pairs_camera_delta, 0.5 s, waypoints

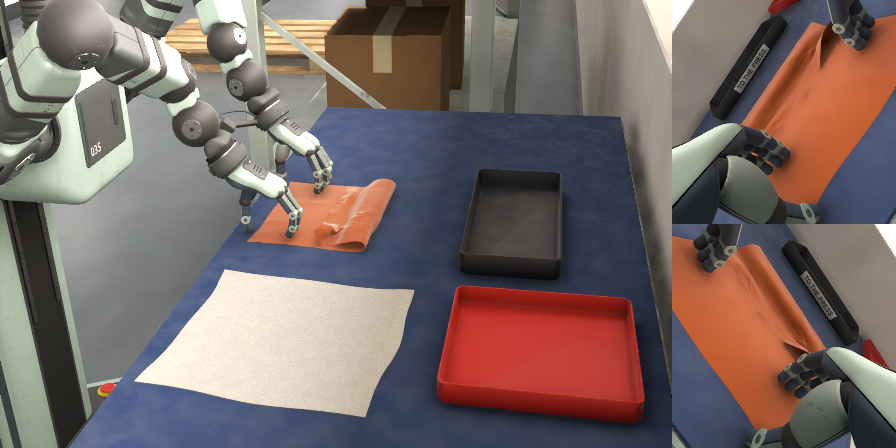R -104 4 1372, 5 90 43, 99 1 -12, 54, tips 13 7 104, 18 73 105, 3 73 105, -10 74 102. L -62 -69 1517, 4 90 43, -92 -13 37, 52, tips 13 -8 104, 17 -73 105, 4 -73 105, -11 -73 102. Base. Camera 606, -4 -90 -43

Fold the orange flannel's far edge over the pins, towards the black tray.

R: position x=+0 y=+5 z=+2 grip=+1 thumb thumb_x=-1 thumb_y=-1 thumb_z=+0 index index_x=+0 index_y=+1 index_z=+0 middle middle_x=+0 middle_y=+0 middle_z=+0 ring ring_x=+0 ring_y=+0 ring_z=+0 | L: position x=+0 y=+6 z=+3 grip=+3 thumb thumb_x=+0 thumb_y=+2 thumb_z=+0 index index_x=+0 index_y=+0 index_z=+0 middle middle_x=+0 middle_y=-1 middle_z=+0 ring ring_x=+0 ring_y=+0 ring_z=+0 | base forward=+0 left=+0 turn_left=+0.0
